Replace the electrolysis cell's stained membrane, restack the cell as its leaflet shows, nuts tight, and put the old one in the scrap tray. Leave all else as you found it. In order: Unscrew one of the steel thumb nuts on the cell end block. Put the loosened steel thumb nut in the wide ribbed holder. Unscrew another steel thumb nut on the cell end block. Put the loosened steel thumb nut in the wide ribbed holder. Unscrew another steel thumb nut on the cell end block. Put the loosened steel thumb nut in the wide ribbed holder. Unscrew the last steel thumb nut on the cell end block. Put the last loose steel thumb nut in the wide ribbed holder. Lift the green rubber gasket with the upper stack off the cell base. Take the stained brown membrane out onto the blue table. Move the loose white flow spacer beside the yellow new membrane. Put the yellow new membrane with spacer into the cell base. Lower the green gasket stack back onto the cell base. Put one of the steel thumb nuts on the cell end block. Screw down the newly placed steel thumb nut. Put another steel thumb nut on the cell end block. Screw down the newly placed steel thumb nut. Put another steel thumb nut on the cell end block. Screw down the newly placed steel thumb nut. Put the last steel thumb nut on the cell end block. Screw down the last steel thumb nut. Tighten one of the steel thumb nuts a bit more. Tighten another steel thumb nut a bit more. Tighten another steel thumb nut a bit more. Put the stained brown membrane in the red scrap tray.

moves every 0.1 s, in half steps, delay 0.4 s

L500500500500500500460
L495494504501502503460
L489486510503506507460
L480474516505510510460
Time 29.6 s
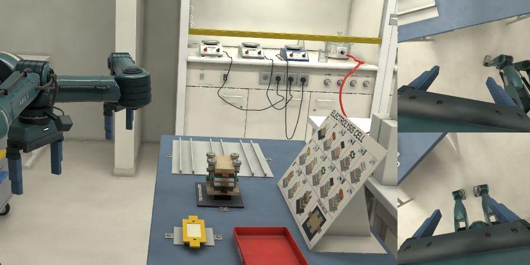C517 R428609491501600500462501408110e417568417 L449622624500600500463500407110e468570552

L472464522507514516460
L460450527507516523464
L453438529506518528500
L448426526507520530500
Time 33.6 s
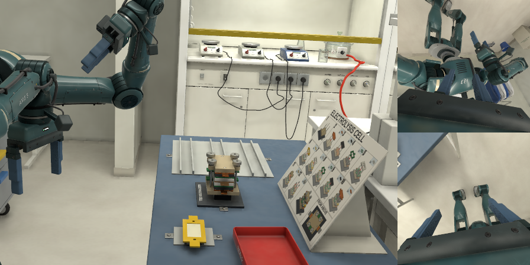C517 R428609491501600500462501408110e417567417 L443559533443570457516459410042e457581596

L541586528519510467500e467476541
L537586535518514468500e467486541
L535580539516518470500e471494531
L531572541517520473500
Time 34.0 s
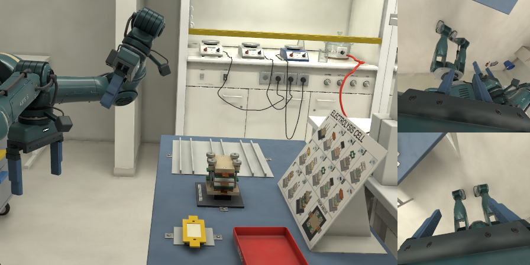C517 R428608491501600500462501408110e417568417 L454580533462586467507467406042e453582603

L525566539516522475500
L519564541515524476500
L518556540516524479500
L512546534514522481500
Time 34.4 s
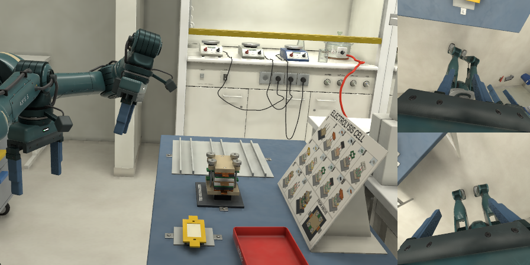C517 R428608491501600500462501408110e417568417 L462597541479596482490479403042e446579611

L507536526510520485500
L504524519506514490500
L503516514504510493500
hold
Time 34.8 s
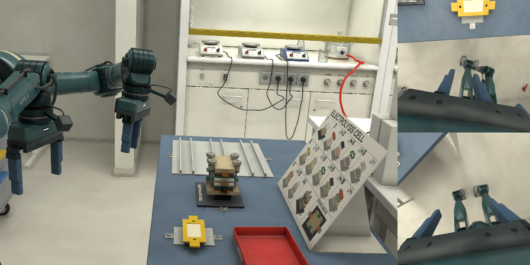C517 R428609491501600500462501408110e417567417 L466609549493600495472493404042e441580615

hold
L500500500
hold
hold
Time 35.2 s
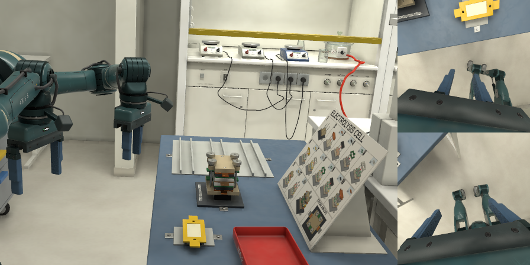C517 R428609491501600500462501408110e417567417 L467614552500600500462500408042e437579618

B502503503
B505507508
B509512513
B511516517
B514521521
B516524525
B519528528
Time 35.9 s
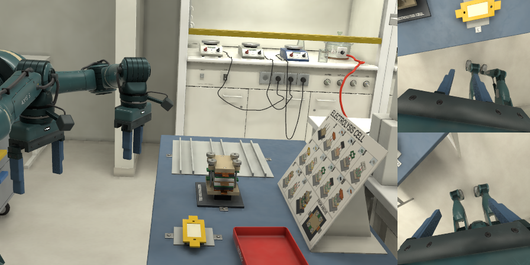C517 R429608492501600500462501407110e419567418 L468614554500600500463500407042e437579620

B520531532
B522534535
B524536538
B525538539
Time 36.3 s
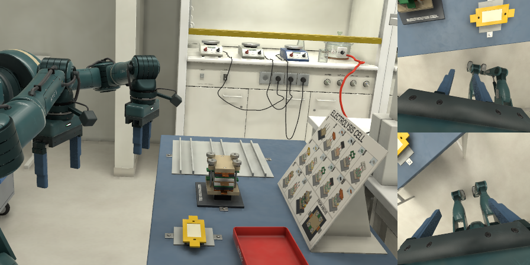C517 R438608502501600500468501405110e432567428 L473614566500600500468500405042e439579630

B526539540
B526540541
B527541542
B527541542
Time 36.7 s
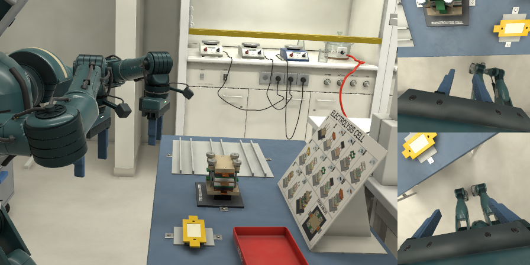C517 R452608519501600500478501403110e453567445 L480614587500600500478500402042e440579647

B526540542
B525539541
B524538539
B523535536
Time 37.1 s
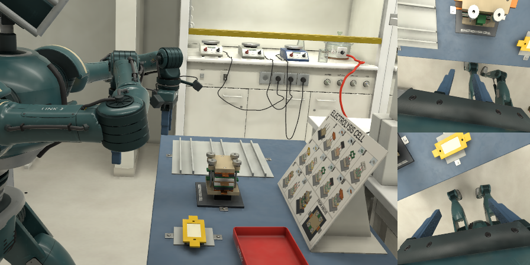C517 R466609542500600500489501401110e476567469 L486614612500600500490500401042e439579668

B522532534
B520530531
B518527528
B516523524
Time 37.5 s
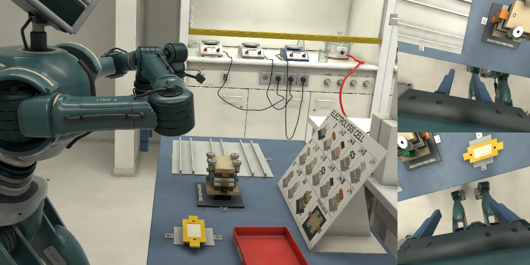C517 R477608566500600500501500400110e496567494 L489614639500600500502500400042e435579688

B513519520
B510515515
B507510511
B504506506
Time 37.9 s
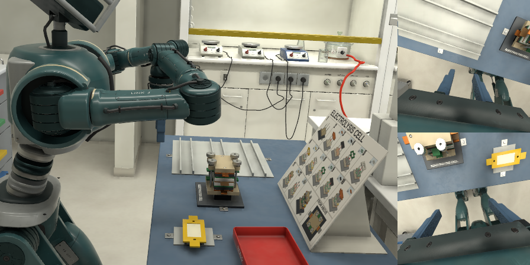C517 R484609586500600500510500401110e509567516 L489614659500600500511500401042e431579703

hold
hold
hold
hold
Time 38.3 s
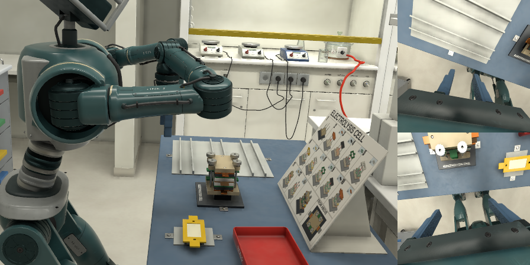C517 R487609597500600500515500401110e515567528 L488614670500600500516500401042e428579710

hold
R499500478e501488477 L513502480
R502500452e500476448 L529504457500498500500
R505500425e499480419 L546506430500496500500
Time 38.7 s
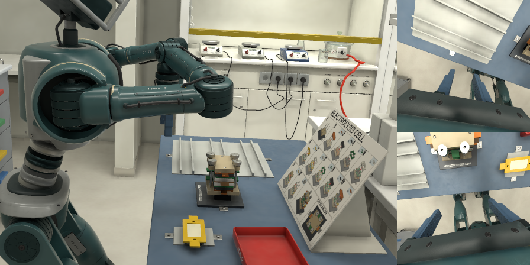C517 R487608597500600501515501401110e516567529 L488614670500600500516500401042e428579711

R504500408 L557508418500494500500e604514471
R502500400 L561510411500494500500e605492465
R502500400 L561508411500494500500e598478460
R502500400 L561510411500494500500e596484452
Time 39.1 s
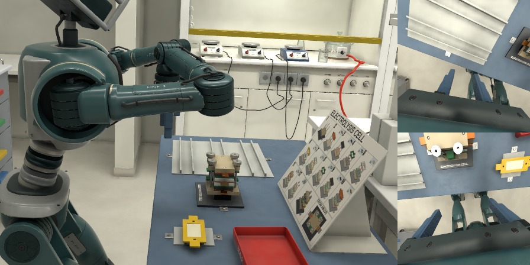C517 R487609591501600501515500401110e516565524 L492615665500600500517500401042e434581710

R502500400 L561510411501494498500e591480446
R503500398 L561510411501496498500e588484439
R503500398 L562506409501496498500
R502502400 L559510410500494500500
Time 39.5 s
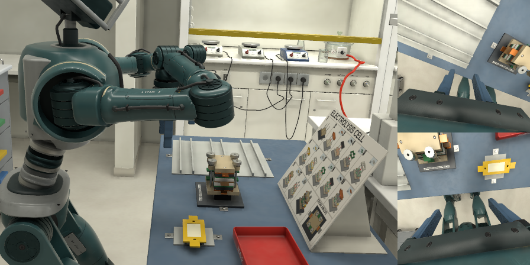C517 R488608570501600501516501401110e514565503 L505616646500600500521500402042e455581703

R505496402499500502500 L561506411498494499500
R504498422 L559512410498496499500
R503500462 L556510415498496499500
R503500492497500501500 L536506447
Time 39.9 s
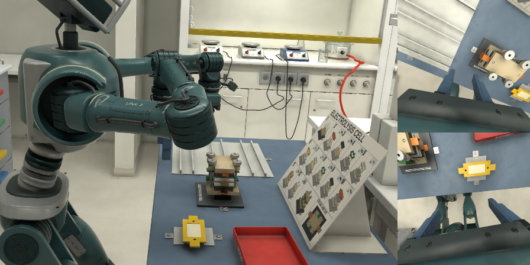C517 R489609549501600501515501401110e504569479 L517618627500600501525501403042e474579690

L515504484
hold
hold
L509504486
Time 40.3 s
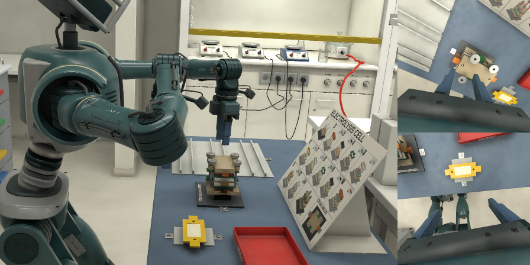C517 R489608536500600501516501401110e490572462 L529620609499600500528500404042e488578673

R500500500 L516510470501498498500
L522514457
L526514455
L527514453
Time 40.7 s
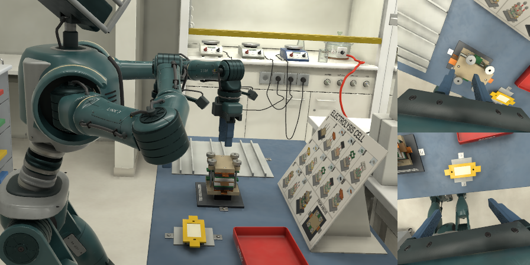C517 R489608536500600500515500401110e490571463 L530620609500600500528500404042e489579671

L526516455
L521520463
L515526472
L510530485499498497500
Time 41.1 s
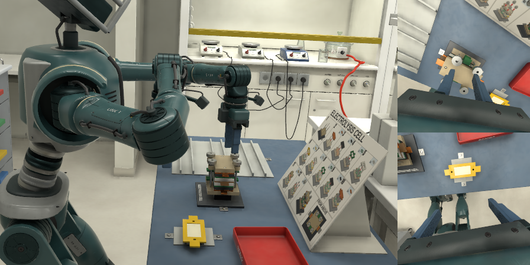C517 R489608536500600500515500401110e491571463 L535623600500600500529500404042e493579663

L503530495
L500518500
L499508502
hold
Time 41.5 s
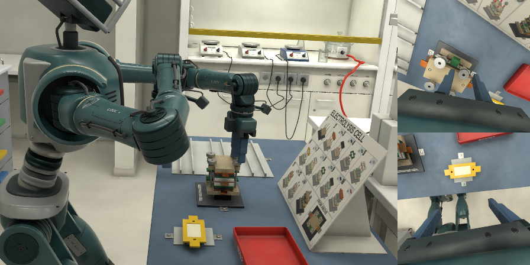C517 R489608536500600500515500401110e491571463 L539628593500600500529500404042e495580654

L500500500
L500500500500500500460
L500500500500500500460
L500500500500500500461
hold
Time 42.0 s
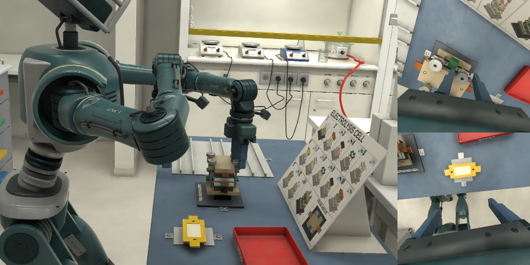C517 R489608536500600500515500401110e490571463 L539631593501600500530499405042e495583654

hold
hold
L502498494500494500500
L502498494500454500500
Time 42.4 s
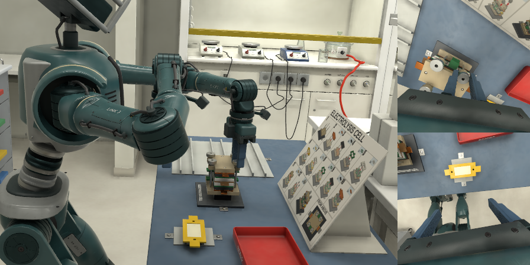C517 R489608536500600500515500401110e490571463 L539631593501600500530500405025e495582655

L502498494500406500500
L502498494498380499500
L502498494498376499500
L503498492498378499500
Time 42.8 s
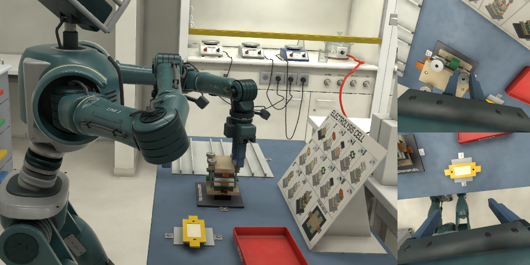C517 R489608536500600500515500401110e490571463 L539631593501600501531500405024e495582654

L504498490499378497500
L504498490501378498500
L505500492499378497500e501516491
L506500490499378497500e499516494
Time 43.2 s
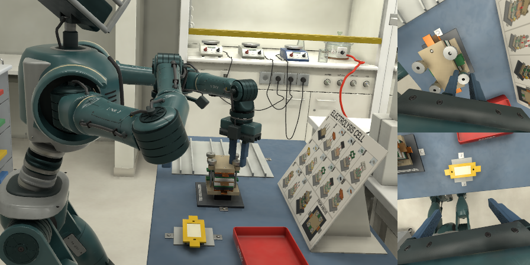C517 R489608536500600500515500401110e490571463 L539631594500600501587500450024e495583654

L508500491498378496500
L508500491498378496500
L510500492499378497500
L510500492499378497500
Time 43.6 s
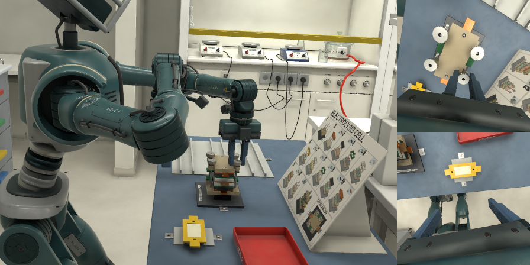C517 R489608536500600500515500401110e490571463 L538631594500600501594500533024e495585654

L510500495500376496500
L510500495500376496500
L510500495502378497500
L511500497502378497500
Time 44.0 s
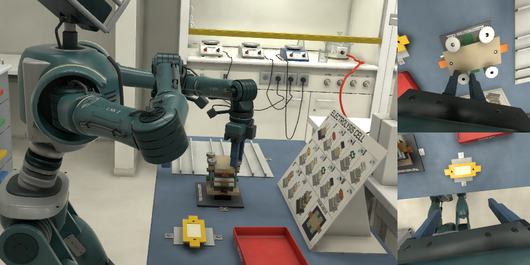C517 R489608536500600500515500401110e490571463 L538631593499600500536500593024e495587653

L511500497502378497500e500496500
L510500499501378498500
L510500499501378498500
L507500500503376499500
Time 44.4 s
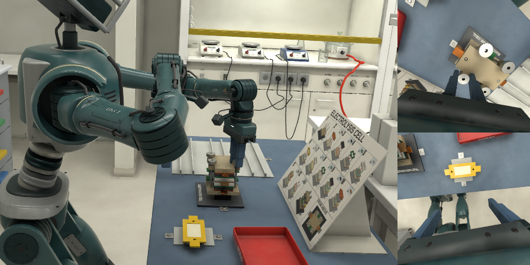C517 R489608536500600500515500401110e490571463 L538631593500600499452500588024e495589653

L507500500503384499500
L504500500501426498500
L504500500501470498500
hold
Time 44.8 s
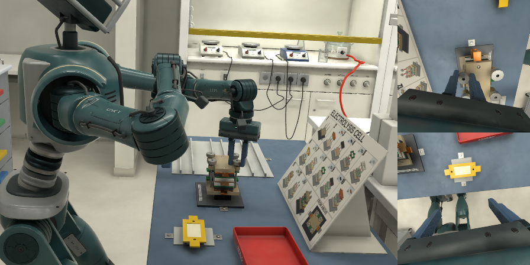C517 R489608536500600500515500401110e490571463 L538631593500600499402500521024e495590653

hold
L504500500500500500514
L504500500500500500509
hold
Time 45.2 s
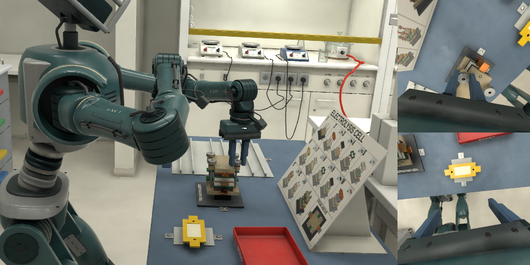C517 R489608536500600500515500401110e491571463 L539631593500600500406500467024e495591652

hold
L500500500499506497500
L500500500498546499500
L500500500500588500500
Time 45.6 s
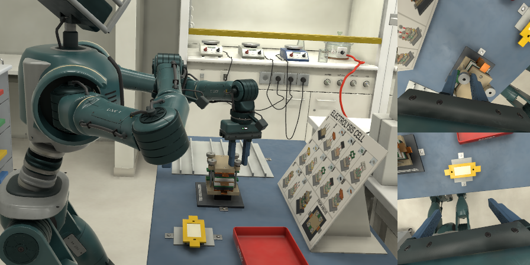C517 R489608536500600500515500401110e490571463 L539631593500600500406500467033e495591652

L500500500500610500500
L500500500500614500500
L499500502500616500500
L500498500500616500500
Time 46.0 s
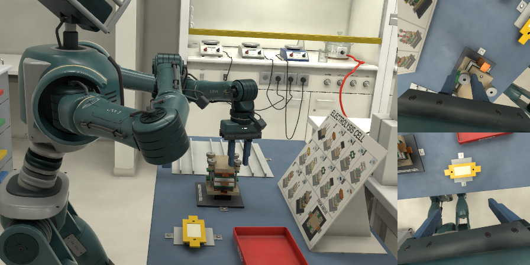C517 R489608536500600500515500401110e490571463 L539631593501600499402501479033e495591652

L500500500497616501500
L501500498497614501500
L500500500500614500500
L500500500500616500500
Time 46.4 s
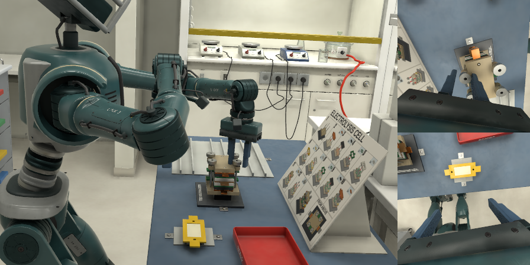C517 R489608536500600500515500401110e490571463 L539631593501600500417501556033e495588653

L500500500498616499500
L502500501498616499500
L500498500500616500500
L500498500500616500500
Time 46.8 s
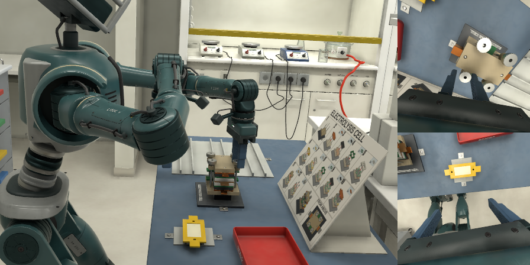C517 R489608536500600500515500401110e490571463 L539631593500600500485500599033e495586653

L500500500500614500500
L500500500500614500500
L500500500500616500500
L500500500499616502500
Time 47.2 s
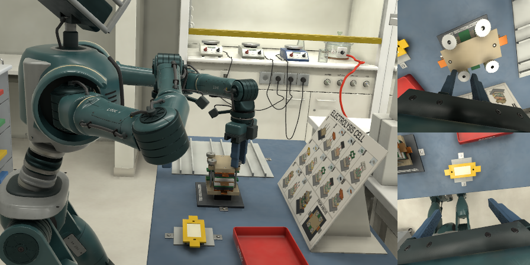C517 R489608536500600500515500401110e490571463 L539631593501600500563500578033e495584654

L500500500499616502500
L500500500498616499500
L500500500498616499500
L502500501500614500500
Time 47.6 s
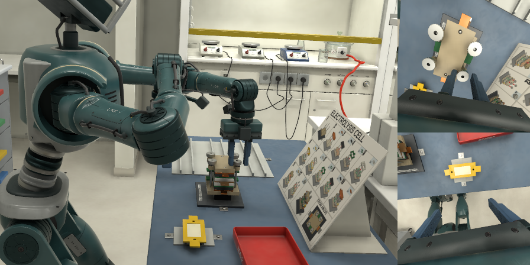C517 R489608536500600500515500401110e490571463 L539631593501600501600499506033e496582654

L500500500500614500500
L500500500500616500500
L500500500500616500500
L500500500500616500500
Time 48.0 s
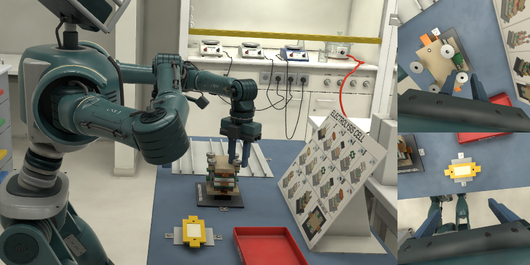C517 R489608536500600500515500401110e490571463 L539631593501600500572499430033e495581654

L500500500500616500500
L500500500500608500500
L500500500500568500500
L500500500500528500500
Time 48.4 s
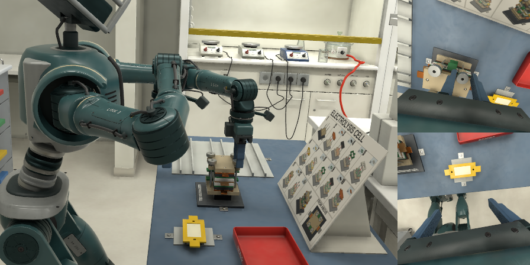C517 R489608536500600500515500401110e490571463 L539631593501600500498500400033e495580654

hold
hold
L500500500500498500467
hold
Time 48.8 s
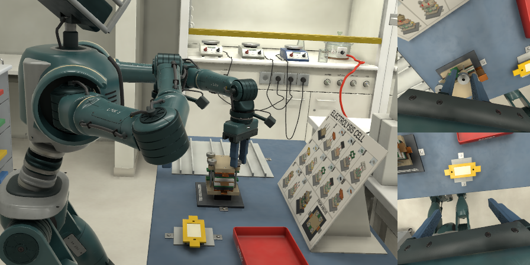C517 R489608536500600500515500401110e490571463 L539631593501600500433501425033e496579655

hold
hold
L502500501500492500500
L502500501500454500500
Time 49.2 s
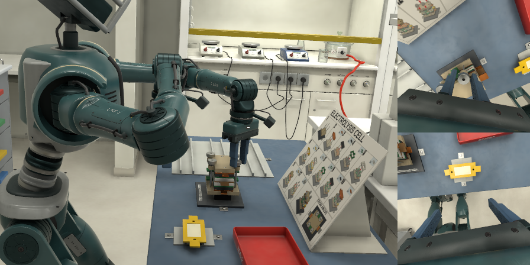C517 R489608536500600500515500401110e490571463 L539631593501600500432501427031e496579655

L502500501500412500500
L500500500500390500500
L500500500500386500500
L499500497500384500500
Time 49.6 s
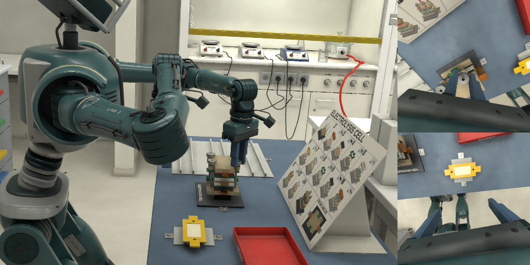C517 R489608536500600500515500401110e490571463 L539631593501600500433501426025e496579655

L499500497500384500500e502514494
L499500494500384500500
L500500493500386500500
L500500493500386500500
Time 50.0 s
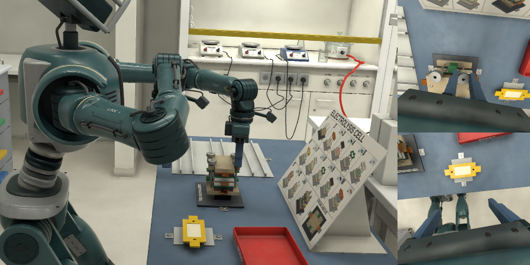C517 R489608536500600500515500401110e491571463 L539631593501600500497500400025e495580655

L501500491500384500500
L502500489500384500500
L504500490498386499500
L505500489497386498500
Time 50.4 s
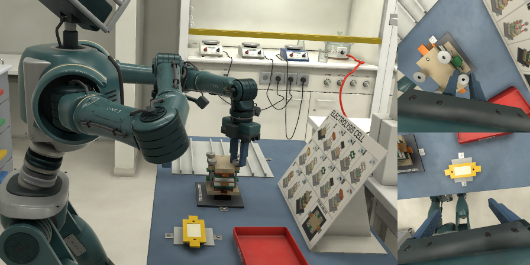C517 R489608536500600500515500401110e490571463 L539631594501600501572500431025e495582655

L506500490498384496500
L508500491499384497500
L508500491499384497500
L510500492499384497500
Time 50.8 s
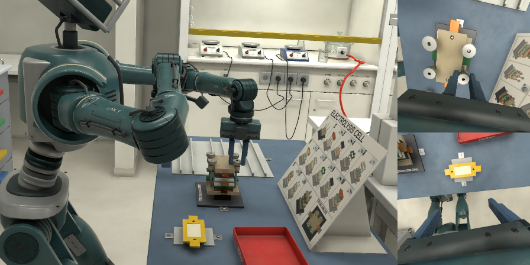C517 R489608536500600500515500401110e490571463 L538631594500600501600500506025e495583654

L510500492500384496500
L511500493500384496500
L511500493500384496500
L512500496500384496500
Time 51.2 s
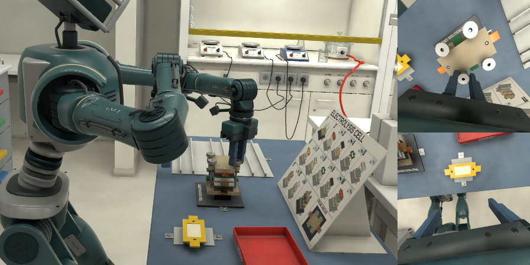C517 R489608536500600500515500401110e490571463 L538631594499600501563500578024e495584654

L512500496502384497500
L511502497502384497500
L510502499502384497500e499518494
L510502499502384497500e499516494
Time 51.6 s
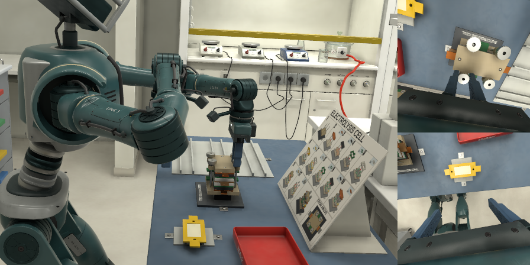C517 R489608536500600500515500401110e490571463 L538630593499600500485500599024e495586654

L509502501501384498500e500510496
L507502500501384498500e500508496
L506502502503392499500
L506502502503430499500
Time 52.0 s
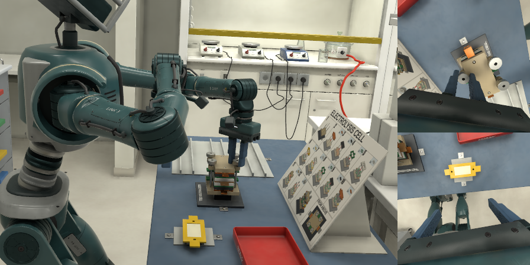C517 R489608536500600500515500401110e490571463 L538630593500600499417500556024e495588653

L504502500501472498500
hold
hold
L504502500501500498515
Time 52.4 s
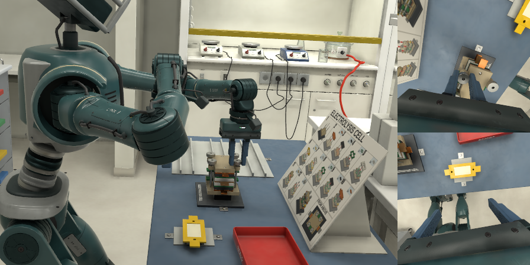C517 R489608536500600500515500401110e490571463 L539630592500600499402500478024e495590653

L504502500501502498509
L500500500500502500500
hold
L500500500500508500500
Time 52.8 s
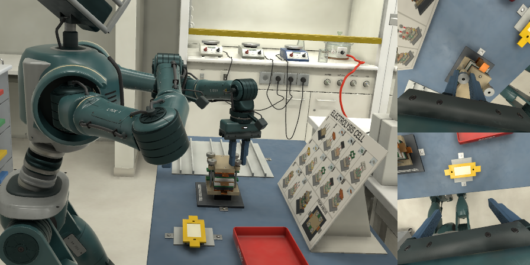C517 R489608536500600500515500401110e490571463 L539630593501600499406500466024e495590652

L500500500500546500500
L500500500500590500500
L500500500498612499500
L502500501498616499500
